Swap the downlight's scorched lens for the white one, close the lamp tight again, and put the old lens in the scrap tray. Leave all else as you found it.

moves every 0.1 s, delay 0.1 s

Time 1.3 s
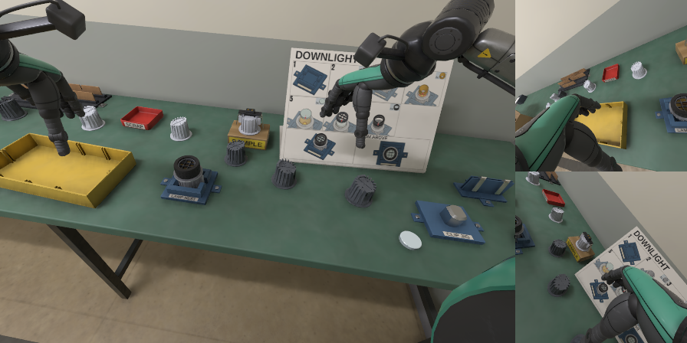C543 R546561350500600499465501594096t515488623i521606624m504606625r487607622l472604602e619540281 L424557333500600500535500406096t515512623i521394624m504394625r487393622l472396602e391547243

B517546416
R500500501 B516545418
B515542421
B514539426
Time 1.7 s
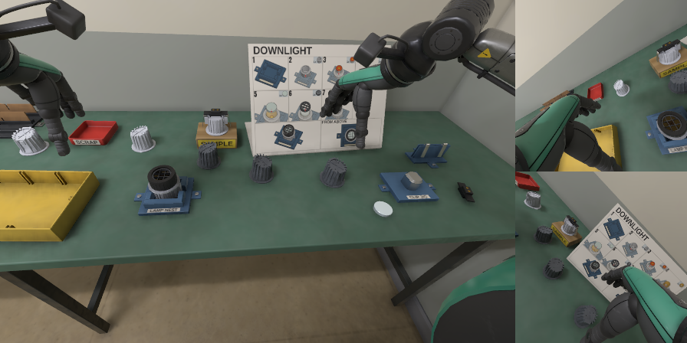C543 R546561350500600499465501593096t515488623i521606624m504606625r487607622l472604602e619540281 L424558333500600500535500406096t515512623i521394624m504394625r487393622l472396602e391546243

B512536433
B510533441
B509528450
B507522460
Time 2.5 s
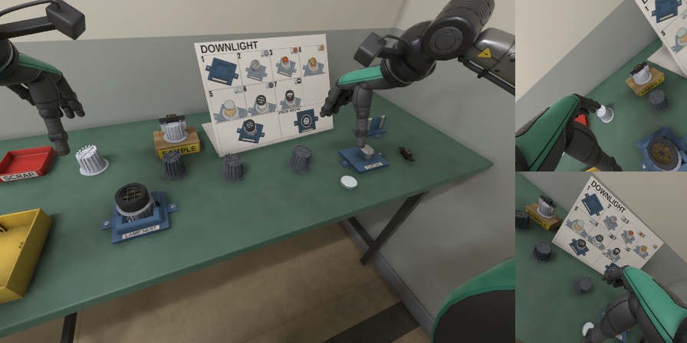C543 R546561350500600499465501593096t515488623i521606624m504606625r487607622l472604602e619539278 L424558333500600500535500406096t515512623i521394624m504394625r487393622l472396602e390546246

hold
hold
hold
hold
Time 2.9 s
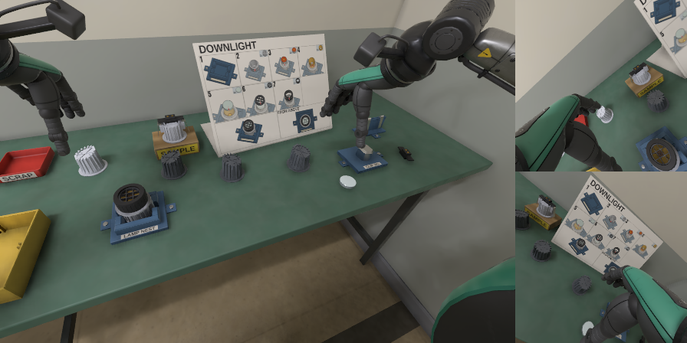C543 R546561350500600499465501593096t515488623i521606624m504606625r487607622l472604602e618539277 L424557333500600500535500406096t515512623i521394624m504394625r487393622l472396602e390546246

hold
hold
hold
Lr500504501
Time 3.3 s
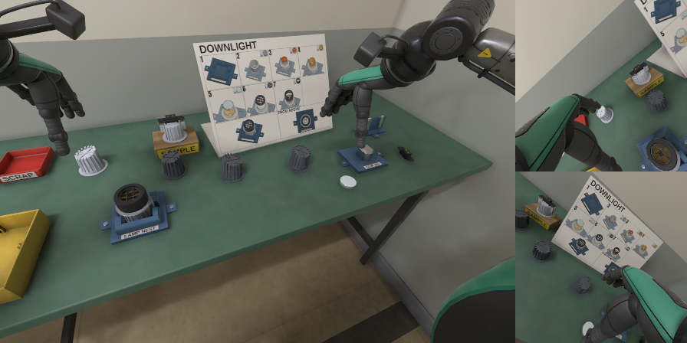C543 R546561350500600499465501593096t515488623i521606624m504606625r487607622l472604602e618539277 L424557333500600500535500406096t515512623i521394624m504394625r487393622l472396602e390547246

Li501500500m501500500r500524499l501512505
Li502500500m502500500r501558481l504543504
Lr502560455l507563481
Li502500500r503540449l506551455
Ll503523457
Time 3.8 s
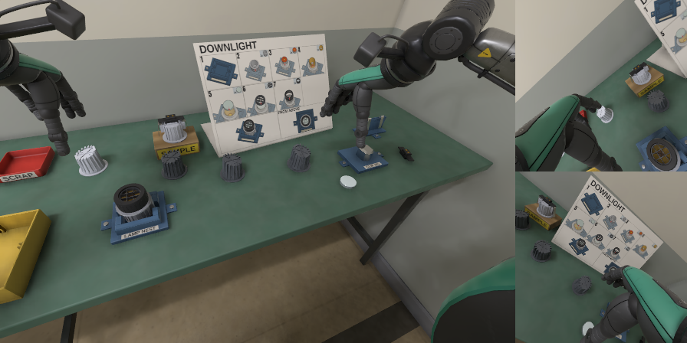C543 R546561350500600499465501593096t515488623i521606624m504606625r487607622l472604602e618539277 L424558333500600500535500406096t515512623i523395624m506394625r488448604l476438606e390547246

hold
Ll500500494
L502502499500501500500t500497501i500507501m500504500r500499496l500500496
L507507497500505500500t500491501i500512501m500509500
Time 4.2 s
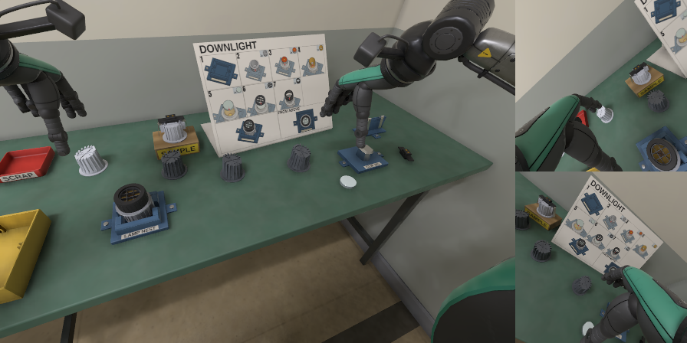C543 R546561350500600499465501593096t515488623i521606624m504606625r487607622l472604602e618539277 L424558333500600500535500406096t515512623i524395624m506394625r490461569l479461563e390547246

L514515494500510500500t500489501i500514501m500512500
L521522490500514500500t500489500i500505500m500512500
L525527488500517500500t500496500i500504500m500505500
L527529488500519500500t500495500m500504500
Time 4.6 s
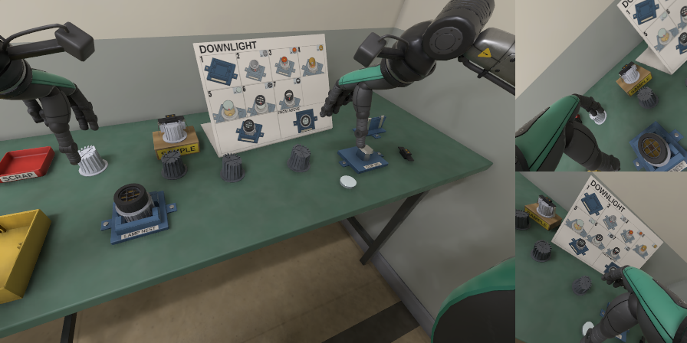C543 R546561350500600499465501593096t515488623i521606624m504606625r487607622l472604602e618539277 L429563331500600500524500403079t515501624i524408626m506406625r490460566l478461560e389550244

L526528489500518500500t500494501i500503500l501500499
L522523491500515499500t500499500i500500499m500501500l501500500
L515516493500510499500t500497500i500501500m500501500
L507508496500505500500t500501500i500499500
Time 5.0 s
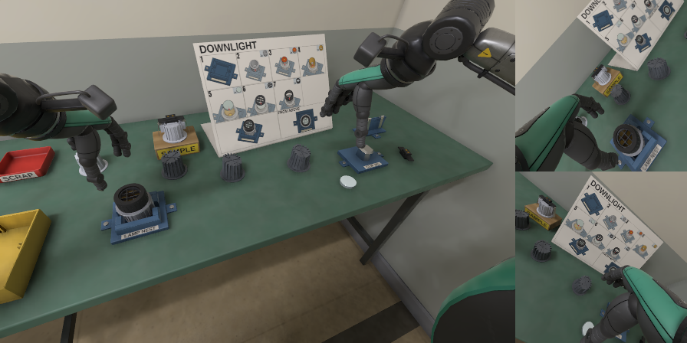C543 R546561350500600499465501593096t515488623i521606624m504606625r487607622l472604602e618539277 L439574326499600500500500400071t515496625i524410625m506409625r490460566l479461559e388556240

hold
hold
hold
L500500500500518500500i500501500
L500501500499538500500
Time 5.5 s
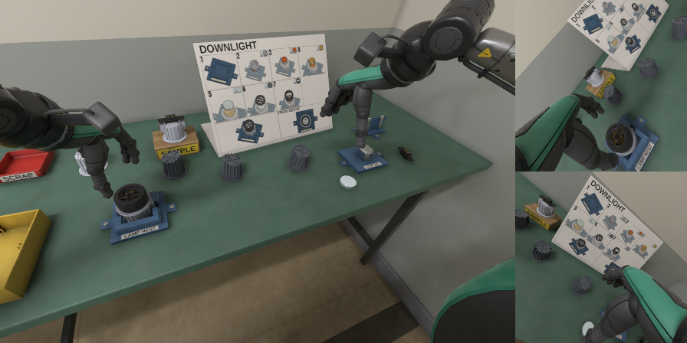C543 R546561350500600499465501593096t515488623i521606624m504606625r487607622l472604602e618539277 L441576325499600500495500400072t515497625i524410625m506410625r490460566l479461560e388557239

L499501500500552499500
L500501500500557499500
L500500500500559499500
L501499500500560499500
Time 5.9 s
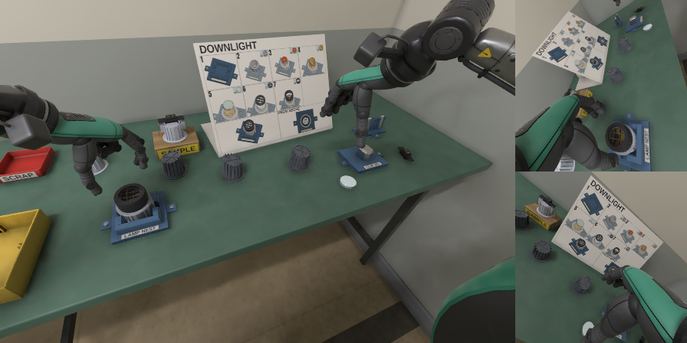C543 R546561350500600499465501593096t515488623i521606624m504606625r487607622l472604602e618539278 L441577325499600499437499422072t515497625i524410625m506410625r490460566l479461560e388557239

L500499500500560499500
L500499500501560500500
L501499500501560500500e530480541
L501500500500559500500e529467539
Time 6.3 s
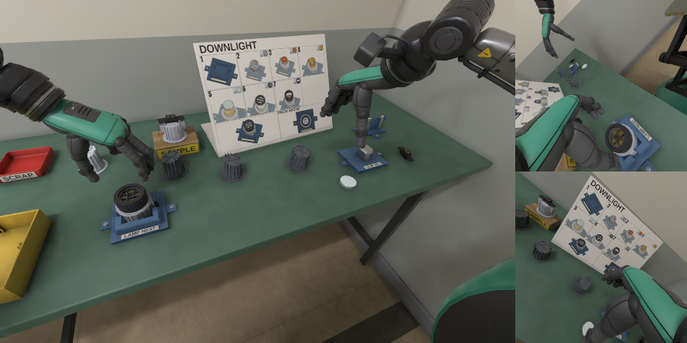C543 R546561350500600499465501594096t515488623i521606624m504606625r487607622l472604602e618539277 L441577325500600500400500494071t515497625i524410625m506410625r490460566l479461560e397555252

L501500500500555501500e528460534
L500499500500547501500e526461526
L499498500500529500500
L499499500500512500500
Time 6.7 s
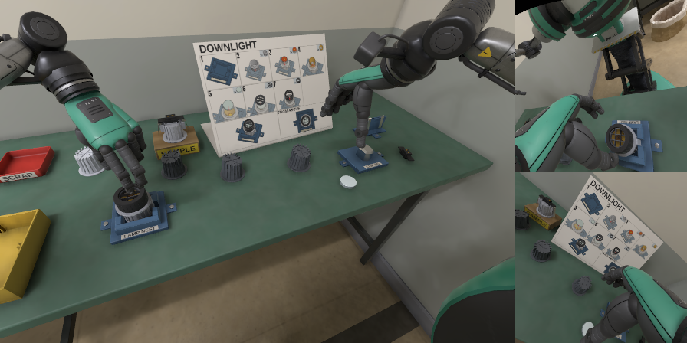C543 R546561350500600499465501594096t515488623i521606624m504606625r487607622l472604602e618539277 L441577325500600500424500565071t515497625i524410625m506410625r490460566l479461560e408541265

hold
hold
hold
L500510500e497498499
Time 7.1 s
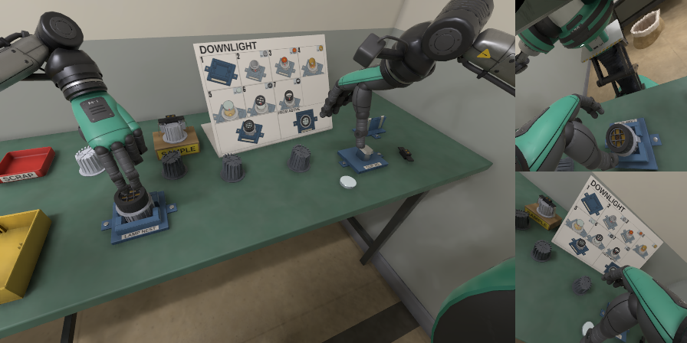C543 R546561350500600499465501593096t515488623i521606624m504606625r487607622l472604602e618539277 L441577325500600500431500573071t515497625i524410625m506410625r490460566l479461560e410539267

L499520500e496499498
L498526500e498505498
L499526501e500509499
L500526500
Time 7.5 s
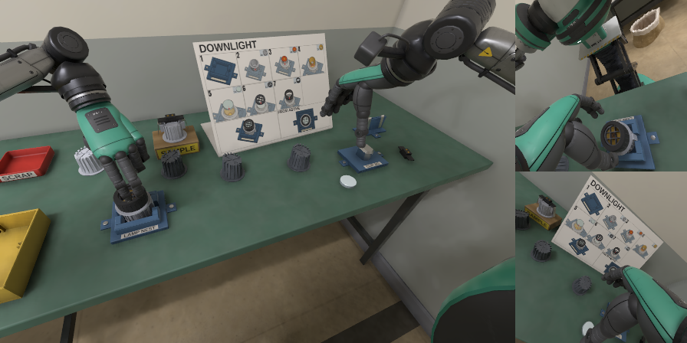C543 R546561350500600499465501593096t515488623i521606624m504606625r487607622l472604602e618539277 L441583325500600500431500572071t515497625i524410625m506410625r490460566l479461560e409539266

L500522500
L500512500
hold
hold
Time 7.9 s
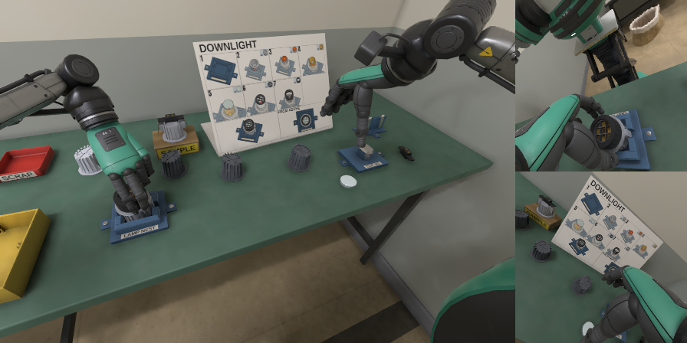C543 R546561350500600499465501593096t515488623i521606624m504606625r487607622l472604602e618539277 L441591325500600500431500572071t515497625i524410625m506410625r490460566l479461560e409543266

Lt500499500i500503500m500503500
Lt500497500i500505500m500505500
Li500505500
Lt500497500i500505500m501505500
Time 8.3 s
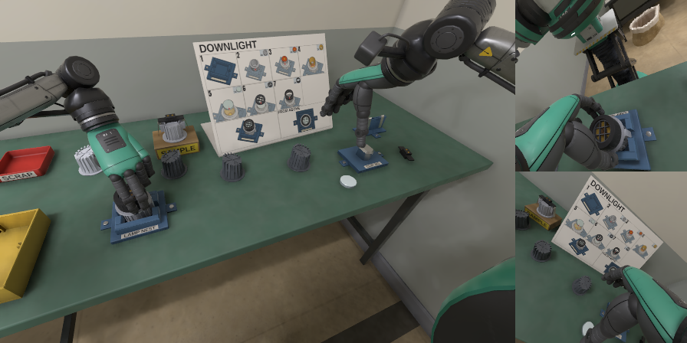C543 R546561350500600499465501593096t515488623i521606624m504606625r487607622l472604602e618539277 L441592325500600500431500572067t515495625i524414625m506413625r490460566l479461560e409543266

Lt500497500i500505500m501505500
Lt500497500i500505500m500505500
Lt500497500i500505500m500505500
L500500500t500497500i500499500m500505500
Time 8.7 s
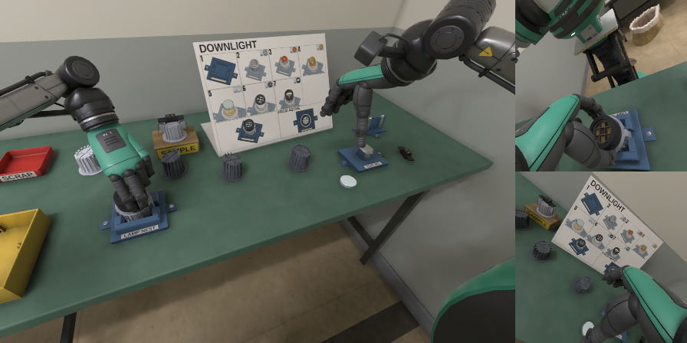C543 R546561350500600499465501593096t515488623i521606624m504606625r487607622l472604602e618539277 L441592325500600500431500572058t515492625i524419625m506419625r490460566l479461560e409543266

Lt500497500i500499500m500501500
Lt500496500m500499500
hold
Lt499500500m500501500
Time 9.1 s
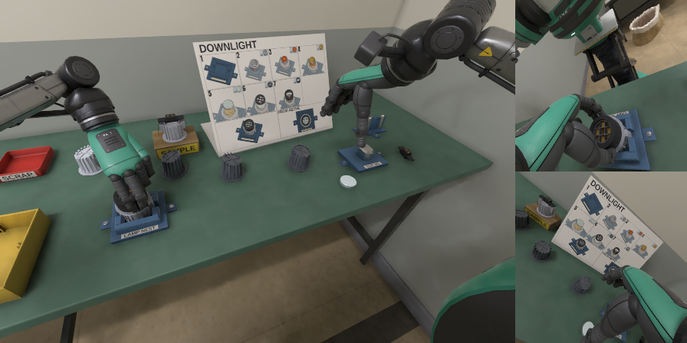C543 R546561350500600499465501594096t515488623i521606624m504606625r487607622l472604602e618539277 L441592325500600500431500572055t515489625i524418625m506418626r490460566l479461560e409543266

Lt500489499i499506500m500508499r500500499l500500499
Lt501476496i499513499m499514497r500500497l500500497
Lt503467492i499517497m499517495
Lr500500497
Lt503466492i498518497m500519495r500500497l501499497
Li498518497
Lr500500497
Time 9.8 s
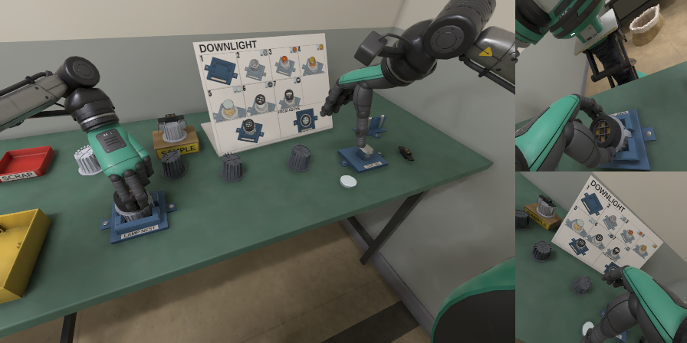C543 R546561350500600499465501593096t515488623i521606624m504606625r487607622l472604602e618539277 L441592325500600500431500572051t515486624i524421625m506421625r490460562l479461556e409543266

Lr500500497l500500498
L500500500500491500500
L500500500500474500500t502466491r500499497l500500498
L499500500500458500500e468507473
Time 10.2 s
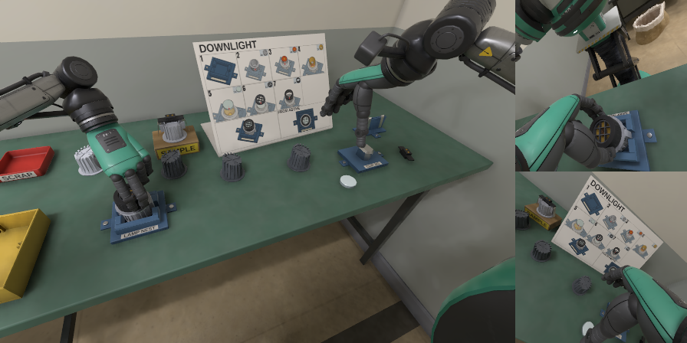C543 R546561350500600499465501593096t515488623i521606624m504606625r487607622l472604602e618539277 L441592325500600500426500567050t514487625i524421625m507421625r491460559l479460553e408543265

L499500501501447500500
L500500501501441500500t510466492r499499499l500499499e459504456
L500500501500439500500
L500500501500440500500
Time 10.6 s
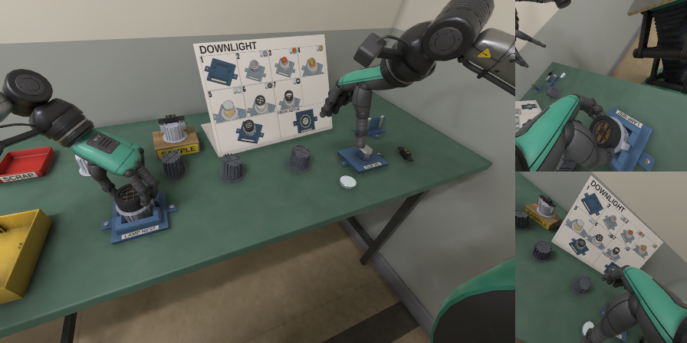C543 R546561350500600499465501593096t515488623i521606624m504606625r487607622l472604602e618540278 L441592325499600500400499500050t514487624i524422625m507421625r490459557l479459552e394546252

L500500500501443500500m499518495r500499499l500499499e474493460
L500501500501445500500
L500501500501448499500
L500501500501449499500
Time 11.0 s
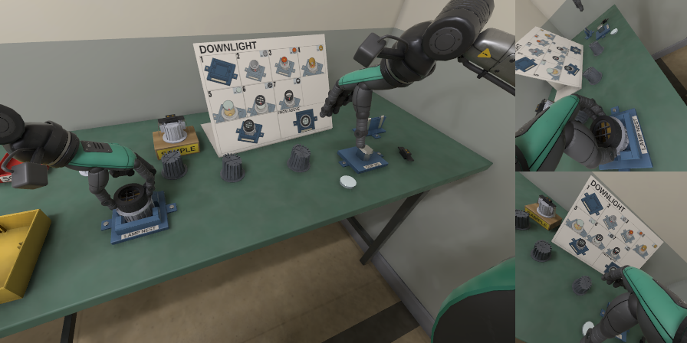C543 R546561350500600499465501593096t515488623i521606624m504606625r487607622l472604602e618539278 L441592325499600499429499430050t517487625i524422625m506422625r490458556l478458551e384544237

L500501500500449500500t502465491m500517495r500499500
L500501500500448500500
L500501501500446500500
L500501501500443500500
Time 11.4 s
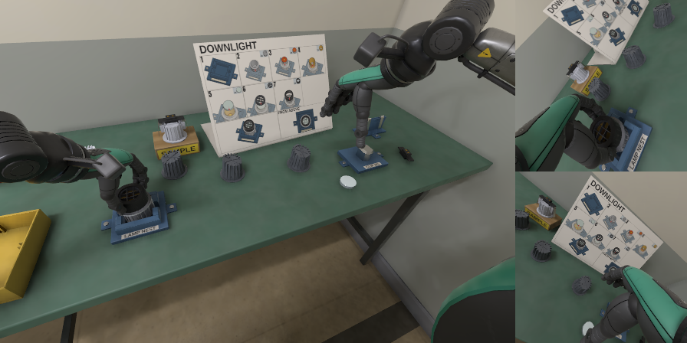C543 R546561350500600499465501593096t515488623i521606624m504606625r487607622l472604602e618539277 L441592325500600500492500400050t516487625i524422625m506422625r490457556l478458551e383542235

L500501501500441501500
L500501501500440501500
L500501501499440501500e536507545
L500501501499440501500e538496543
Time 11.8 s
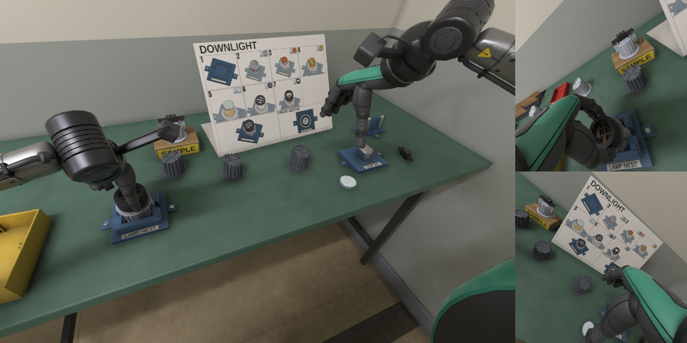C543 R546561350500600499465501593096t515488623i521606624m504606625r487607622l472604602e618539278 L441591326501600501567500426050t515487624i524422625m506422625r490457556l478458551e391545248

L500501501499440501500e539481541
L500501500499440501500e538470536
L500501500499444500500e535466529
L500500501499450500500t504467493i499515498m500516496e532470522
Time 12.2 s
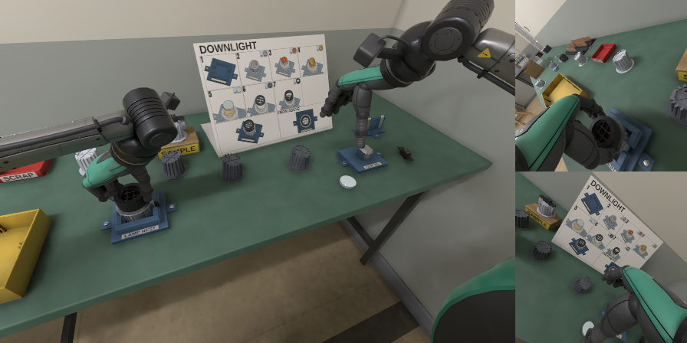C543 R546561350500600499465501594096t515488623i521606624m504606625r487607622l472604602e618539278 L441591326500600501600500499050t514487624i524422625m506421625r490457556l478458551e405539264

L500500501499465500500t502484498i499507499m500508498e524478514
L501500501499482500500t500501500i499500500m500501500
Li500499500m500499500e506494503
Lt501502500i500499500m500499500
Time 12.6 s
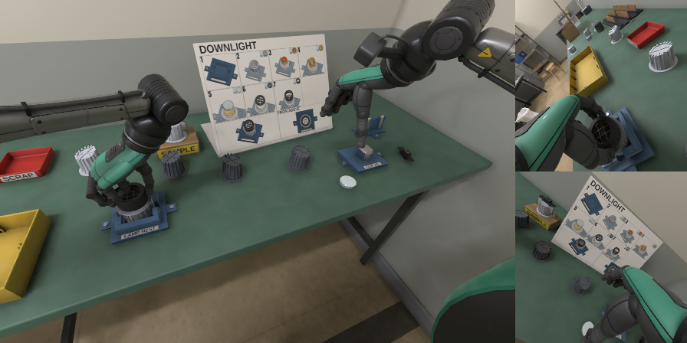C543 R546561350500600499465501593096t515488623i521606624m504606625r487607622l472604602e618539277 L440591326499600501592500539053t513489624i523421625m506420625r490457556l478458551e414530269

L500500500t501501500i500498500m500498500
Lt501503500i500497500m500497500
Lt501507500i500491500m500491500r500501502l500501501
Lt501507500r500502506l501502505
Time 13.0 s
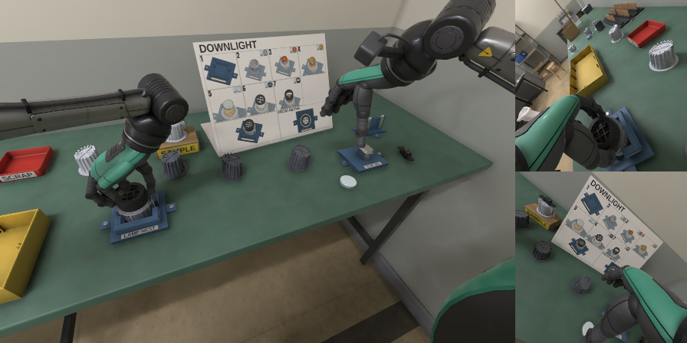C543 R546561350500600499465501593096t515488623i521606624m504606625r487607622l472604602e618539277 L441591326500600500592500539058t514491624i524418625m506417625r490457556l478458551e414529269

Lt501504500m500495500r500502504l500502504
L500500500500504500500r500503504l501502504e499496499
L501500500500518500500r500502504l500501504e497477495
L500499499500535500500e490467489
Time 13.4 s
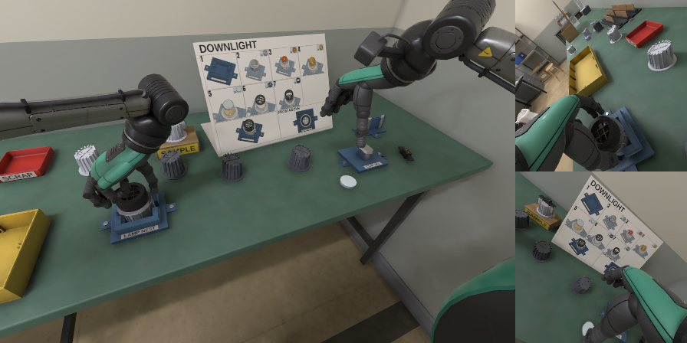C543 R546561350500600499465501594096t515488623i521606624m504606625r487607622l472604602e618539277 L441592326500600500594500535070t515496624i524411625m506411625r490460561l478461556e414529269

L500499499500548500500
L500500498500556500500r500500502l501500502e471482476
L500500499500559500500r500499501
L500499500500559500500r500499501
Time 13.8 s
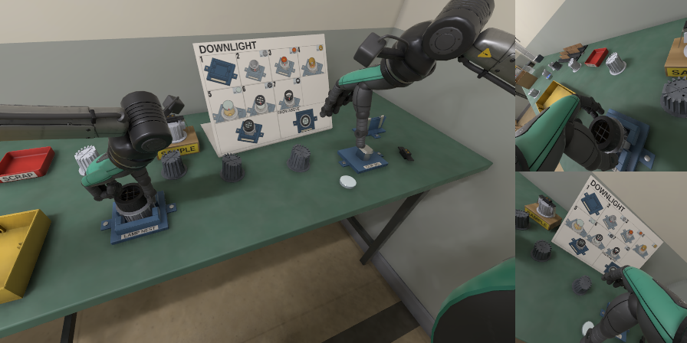C543 R546561350500600499465501593096t515488623i521606624m504606625r487607622l472604602e618539277 L441592326500600500594500467070t515496624i524411625m506411625r490461565l479461559e407518263

L500499500500559500500r500499501
L500499500500559500500
L500499500500559500500e468504459
L499499500500557499500
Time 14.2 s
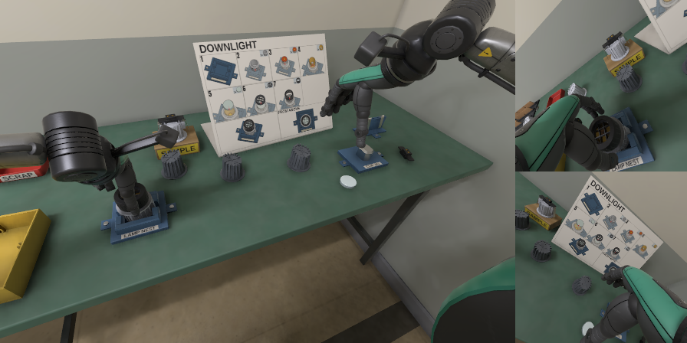C543 R546561350500600499465501593096t515488623i521606624m504606625r487607622l472604602e618539277 L441591326499600499539500408070t515496624i524411625m506411625r490460566l479461560e393517248

L499500500500551499500e483503473
L499500500500545499500
L499499501500541499500
L499499501500539499500
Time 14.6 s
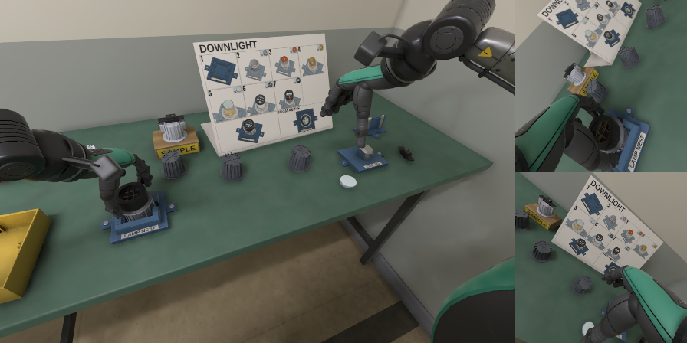C543 R546561350500600499465501593096t515488623i521606624m504606625r487607622l472604602e618539277 L441591325499600499471499404070t515496624i524411625m506411625r490460566l479461560e385519237

L499499501500538499500
L499499501500539499500e498532505
L499499500500544499500e502540512
L499500499500550499500
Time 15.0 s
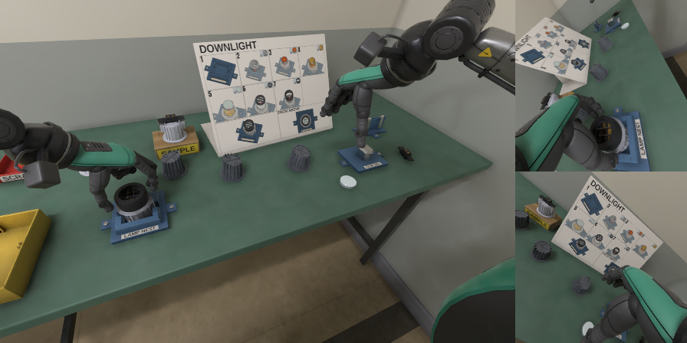C543 R546561350500600499465501593096t515488623i521606624m504606625r487607622l472604602e618540277 L441591326499600499426499433070t515496624i524411625m506411625r490460566l479461560e384527237

L500500500501555500500
L500499501501558500500
L501500500500559500500e535505544
L501500500500559500500
